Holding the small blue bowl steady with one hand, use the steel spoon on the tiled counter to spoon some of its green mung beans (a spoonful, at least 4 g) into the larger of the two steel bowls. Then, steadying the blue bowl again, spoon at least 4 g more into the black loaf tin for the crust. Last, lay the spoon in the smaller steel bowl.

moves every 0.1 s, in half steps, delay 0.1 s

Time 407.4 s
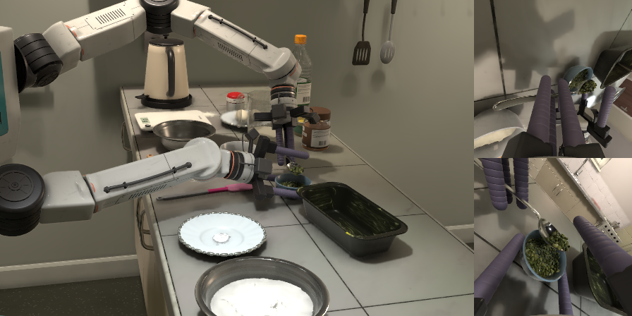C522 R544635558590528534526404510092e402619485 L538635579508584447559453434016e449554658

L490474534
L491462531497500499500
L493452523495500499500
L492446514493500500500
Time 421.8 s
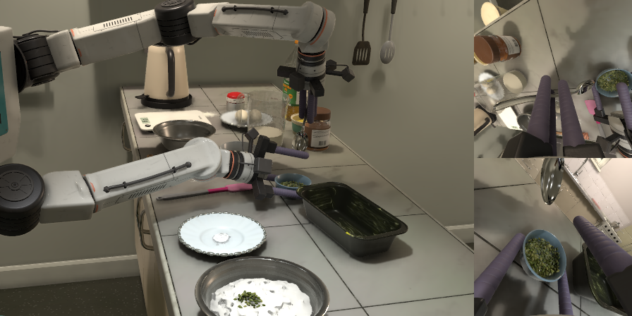C522 R544635558590528534526404510092e402619486 L550609589508595531517529406016e464557627

L488516477503500498500
L486526464506500499500
L485530460506500499500
L486530464506500499500
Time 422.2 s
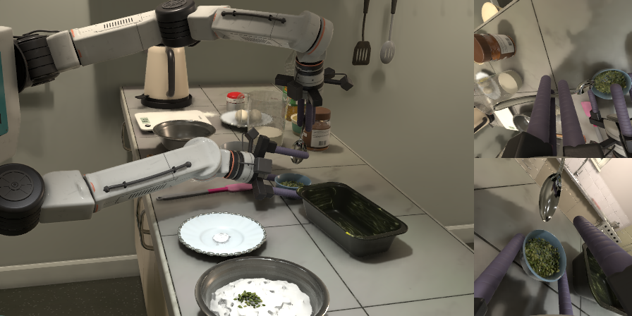C522 R544635558590528533526404510092e402619486 L548613584509594533517532407016e465557625

L486528473
L489524478502500499500
L491520485
L491518489
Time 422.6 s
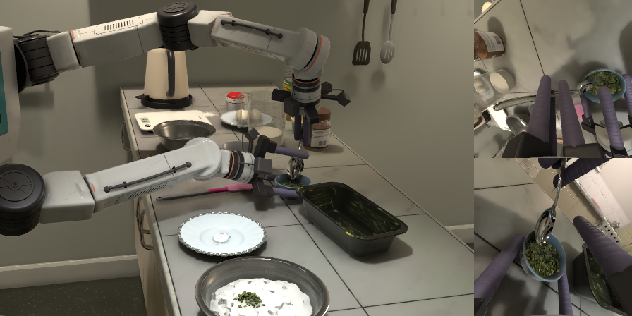C522 R544635558590528534526404510092e402619486 L546621578510593536517534408016e466559620

L492518491497500499500
L495520491494500501500
L495520496490500503500
L496520498486500504500e505524509
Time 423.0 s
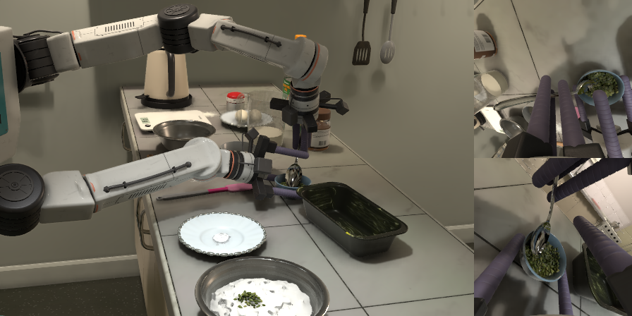C522 R544635558590528534526404510092e402619486 L546626576508594532517530406016e467561621

L495520499482502506500e503528517
L493520497479500508500
L493518497475500508500
L495518496473500509500
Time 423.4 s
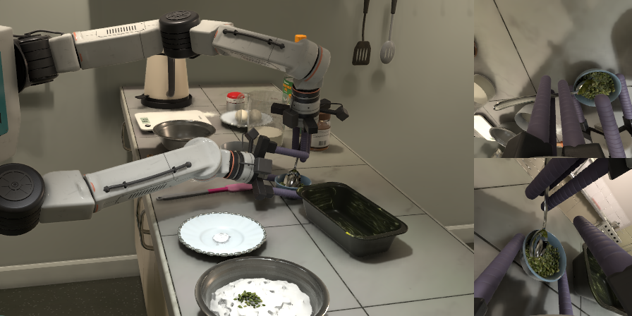C522 R544635558590528534526404510092e402619486 L545631576503598517515516403016e466565627

L494518494473500509500
L494520494473500509500
L494520494471500510500
L495522496469500511500
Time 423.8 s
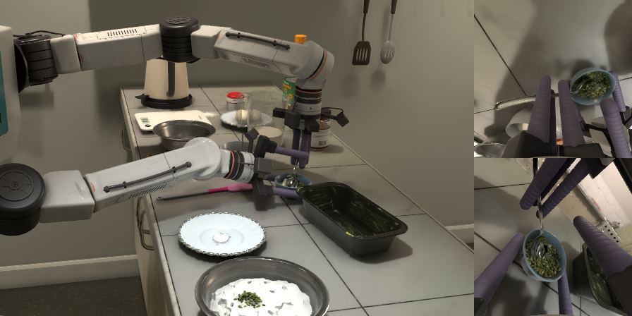C522 R544635558590528534526404510092e402619486 L545636574496600496515497401016e465570632

L496520498467500511500
L497516499468500509500
L496510498473500509500
L495506496475500508500
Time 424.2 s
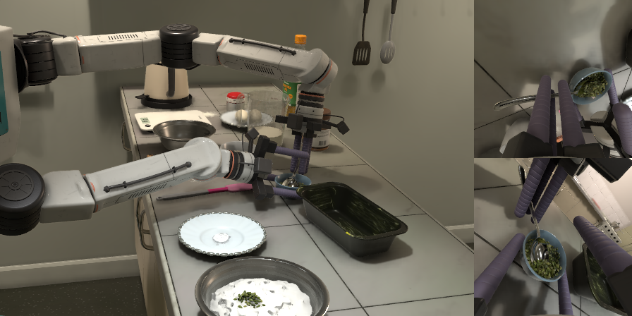C522 R544635558590528534526404510092e402619485 L545640574488596473516476404016e465575637

L493504497479500508500
L496498498481500507500e501526497
L496496498482500506500
L496496498484500505500
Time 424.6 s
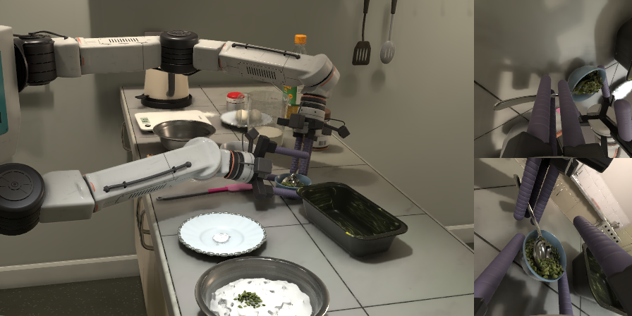C522 R544635558590528534526404510092e402619486 L545641574483590459518462409016e464579638

L496492498486500504500
L496488500490500503500
L496486500492500502500
L497484502492500502500
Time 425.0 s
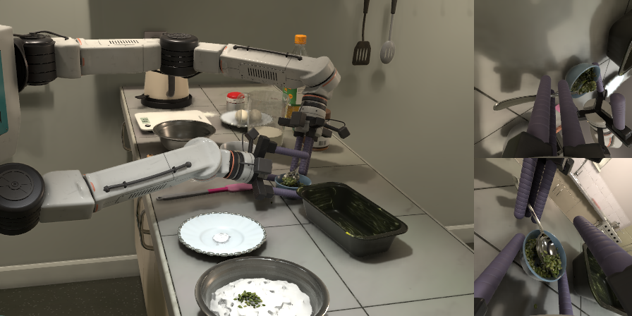C522 R544635558590528534526404510092e402619486 L545639574481586453519456412016e464580638

L500482507493500504500
L499484505
hold
L496496500
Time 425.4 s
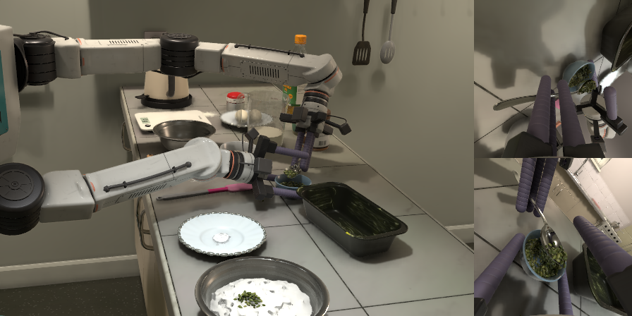C522 R544635558590528534526404510092e402619486 L545637575479584449520453414016e464580638

hold
hold
hold
hold
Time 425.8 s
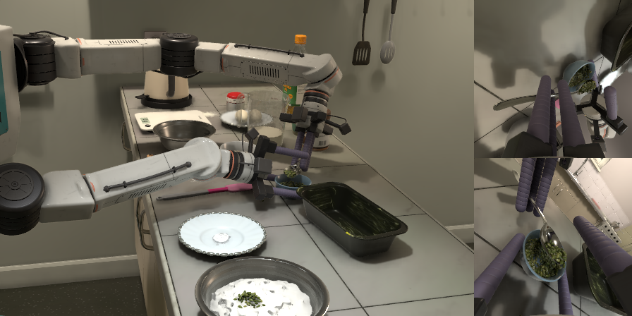C522 R544635558590528534526404510092e402619486 L545637575479584450520453414016e464580638

L493494497
hold
hold
hold
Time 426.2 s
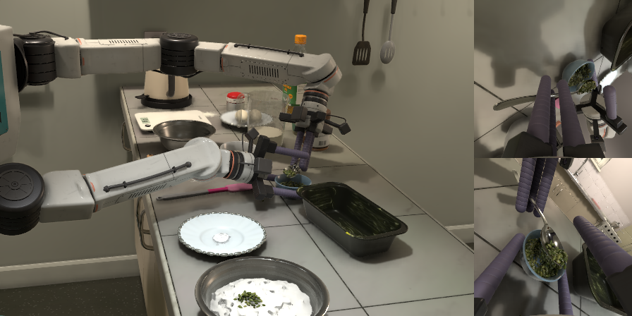C522 R544635558590528534526404510092e402619486 L545637574479584450520453414016e464580638

L504494514
L508490530501500497500
L510486536
L511484538503500498500
